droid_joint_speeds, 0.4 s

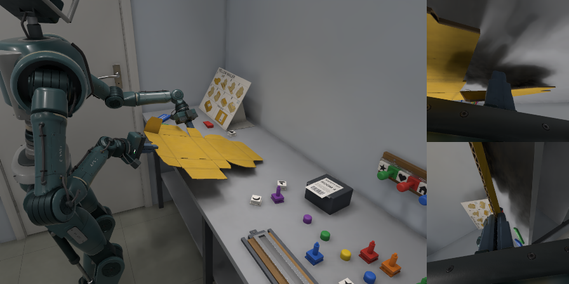R joints -14 40 -48 135 -39 -45 -23, 340 -88 921, 86 36 -36, -39 1 -92, 2. L joints 42 15 -22 50 64 -75 -72, 597 152 832, 17 -62 -77, 96 29 -3, 0. Torso joints 457. Base. Camera 108 -1113 1456, 38 81 -44, 90 -43 0

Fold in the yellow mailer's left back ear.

[-0.21, -0.16, 0.10, -0.43, -0.72, 0.43, 0.49, 1.00, -0.06, 0.02, -0.16, 0.29, -0.23, 0.14, -0.07, 1.00, 0.000, 0.000, 0.000, 0.000]
